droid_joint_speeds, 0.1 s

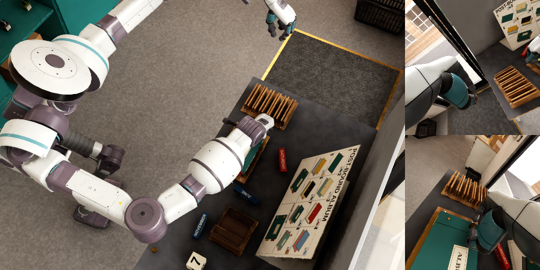R joints 131 20 -91 82 96 -55 -4, 830 143 906, 0 -1 -100, 43 90 -1, 8, tips 24 38 134, 26 79 135, 9 54 93. L joints -39 116 103 82 91 -80 5, 819 476 1123, -1 -1 -100, -97 26 0, 2, tips 21 -41 153, 24 -74 155, 9 -54 92. Torso joints 273. Base. Camera 845 -683 2372, -14 47 -87, 97 25 -1

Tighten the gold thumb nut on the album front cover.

[-0.51, -0.35, 0.93, -0.70, 0.35, -1.08, -1.96, 0.93, 0.000, 0.000, 0.000, 0.000, 0.000, 0.000, 0.000, 0.000, 0.000, 0.02, 0.01, 0.01, -0.03, 0.01, -0.02, -0.02, 0.98, 0.000, 0.000, 0.000, 0.000, 0.000, 0.000, 0.000, 0.000, 0.000, -0.016, 0.000, 0.000, 0.00]
